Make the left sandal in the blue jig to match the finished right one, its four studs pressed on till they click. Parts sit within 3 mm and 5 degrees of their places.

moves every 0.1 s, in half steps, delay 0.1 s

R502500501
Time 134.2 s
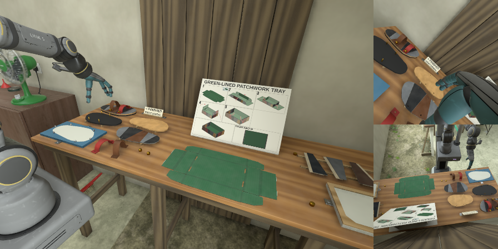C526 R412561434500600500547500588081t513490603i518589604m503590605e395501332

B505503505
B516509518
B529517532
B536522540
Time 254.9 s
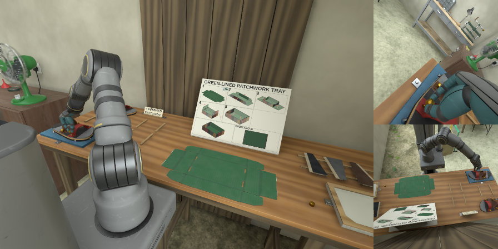C526 R369604440500600500407500537003t513529604i513551605m506538553e444522382

R502514501
R502514501
R502514501
R503512499
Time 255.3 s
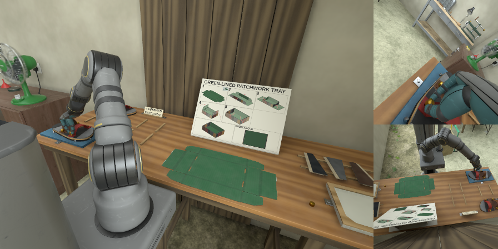C526 R369606440500600500407500537003t513529604i513551605m506538553e444523383

R503508499
hold
hold
hold
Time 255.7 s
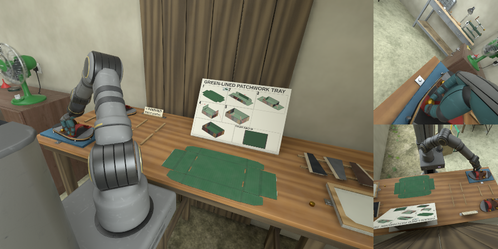C526 R369607440500600500407500537003t513529604i513551605m506538553e444524383

Rt501506498i501494498
Rt500499500i500499500
Ri500501500
Rt500499500i500502500
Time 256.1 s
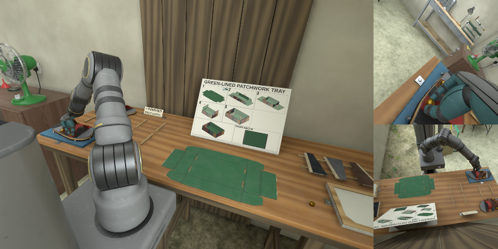C526 R369607440500600500407500537005t513527604i513552606m506538553e444524383

Rt500498500i500502500
Rt500497500i500503500
hold
Rt500498500m500500502
Rm500500505
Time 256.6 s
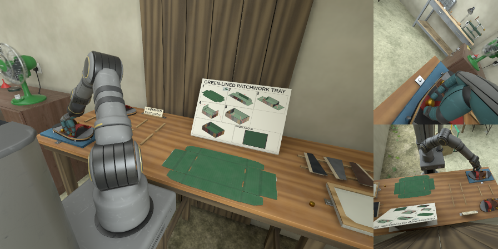C526 R369607440500600500407500537009t513524604i513555606m506538553e444524383

Rt500499500
Rm500500504
R502496501
R502492501m500500502
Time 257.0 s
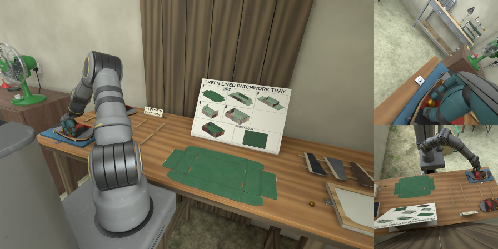C526 R369607440500600500407500537010t513524604i513556606m506537558e444524383

R502486501
R503482499m500500502
R503482499
R503484499m499500502
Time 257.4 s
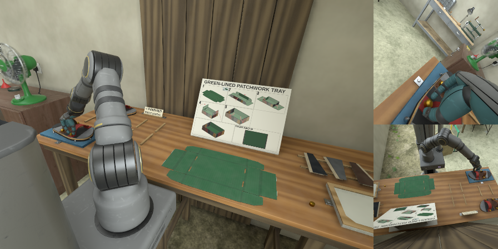C526 R369606440500600500407500537010t513523604i513556606m506537559e444523383

hold
hold
Rm500500501
hold
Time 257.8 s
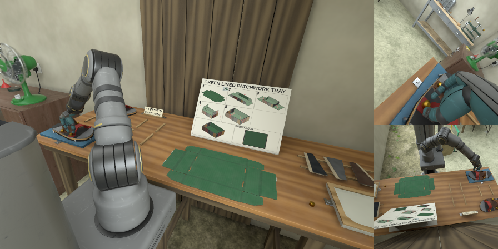C526 R369604440500600500407500537010t513523604i513556606m505537562e444523382

hold
Rt500505500i500494500
hold
Ri500494500
Rt500504500i500495500
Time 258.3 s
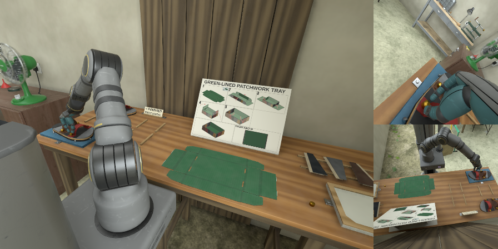C526 R369604440500600500407500537004t513528604i513550606m505537562e444523382

Rt500501500i500497499
Rt501509497i502489496m500499499
Rt500501500i500499500m500500501
Rt501505499i501496499m500499500
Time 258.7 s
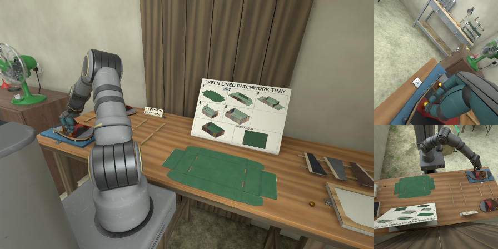C526 R369604440500600500407500537000t513533603i514543604m505537561e444523382

Rt501511496i502490496m500500498
Rt502520491i504481490
R502500501t499498501i499504501m500500501
hold
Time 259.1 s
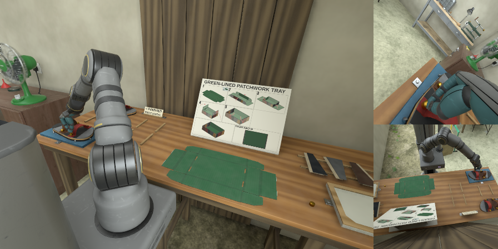C526 R369604440500600500407500537000t512535603i514542604m505537560e444523382

R502502501t500496502i499505502
R502502501
R503506499
R503510499
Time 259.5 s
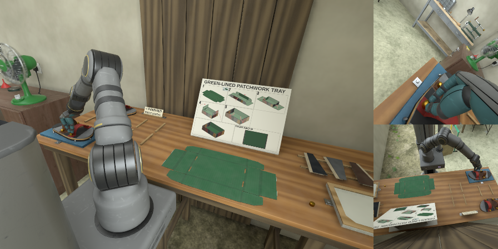C526 R369605440500600500407500537000t512531605i513548606m505536562e444523383

R503516499t500501500
R503518499
R503520499
R504522500i500500499
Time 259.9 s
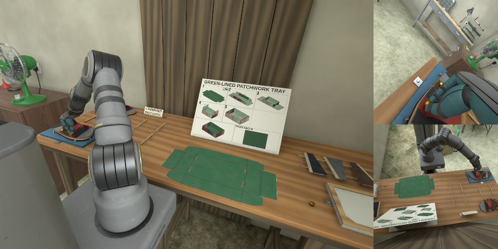C526 R369606440500600501407499537000t512531605i513547606m505536562e444523383

R505526498498500499500t501501499
hold
R504524500t501502499
R504524500t501505499i500497499
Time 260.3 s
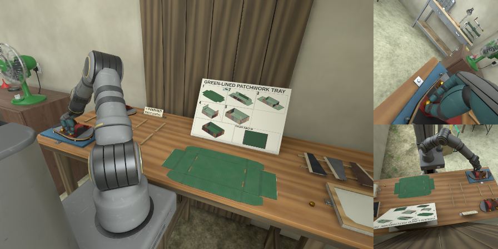C526 R369606440499600501407499538000t512531604i514547605m505536563e444524383

Rt501508498i501494498m500500498
hold
Ri501495499m500500497
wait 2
R504516500t500504499i500497499
R503508499t500499500i500500499m500500501
R503498499i500501500
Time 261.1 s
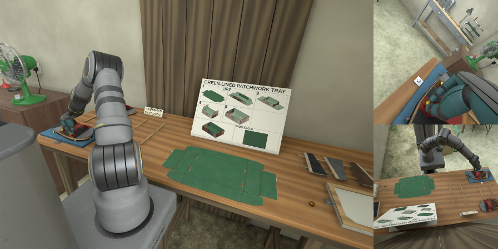C526 R369606440499600501407499538000t512531604i514548604m505537560e444524383

R502486501t500498500i500502500
R502472501t500497500i500503500
R504458501t500497500
R514448503500502500500t500491500i499509501m500500501
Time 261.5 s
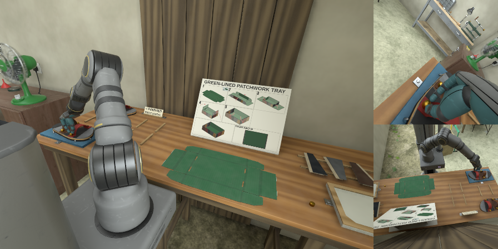C526 R369604440500600500407500537002t512528604i514550604m505537561e444523383

R529448509500504500500t501489500i499511501
R557456518500510500500m500500501
R587466525500516500500m500500501
R625478531500524500500i500502500
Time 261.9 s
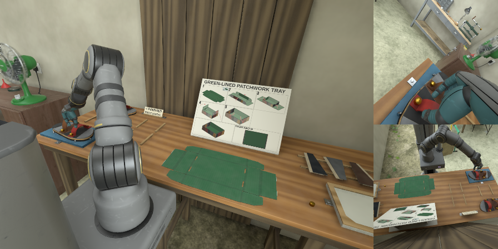C526 R376596442500600500409500541018t513518604i513560605m505537562e448518379

R656486534500528500500i500501500
R680494532500532500500
R693496528500534500500
R698500520500536500500
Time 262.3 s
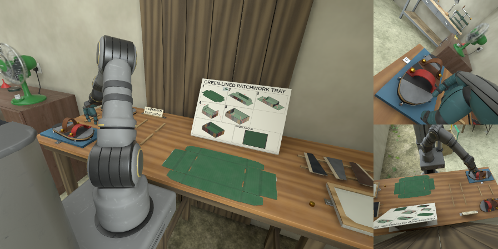C526 R401595447500600500417500555019t513517604i513561605m505537562e460513375

R701500510498536499500
R702500502498536499500
R703500494498536499500
R702500487500536500500
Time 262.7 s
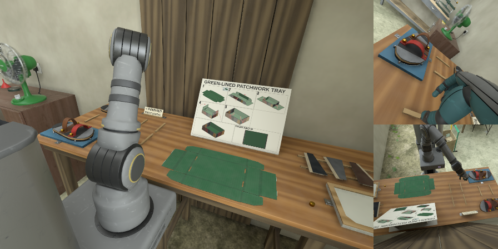C526 R432595449500600500429500570019t513517604i513561605m505537562e470508367

R701500478500536500500e530482449
R699500471500538500500
R700500465498538499500
R697500460498536499500
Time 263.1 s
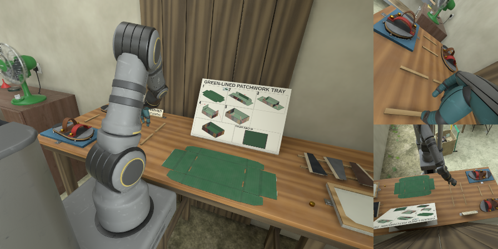C526 R462595445499600500444499583019t513517604i513561605m505537562e475506360

R698500453499536497500
R694500445501536498500
R692500440500536500500
R690500433500536500500
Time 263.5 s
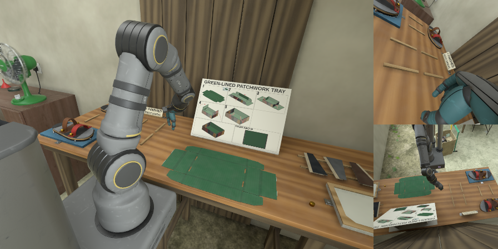C526 R493595438500600500461500592019t513517604i513561605m505537562e479505355

R690500429498536499500
R686500423498536499500
R683500418498536499500
R680500410501536498500
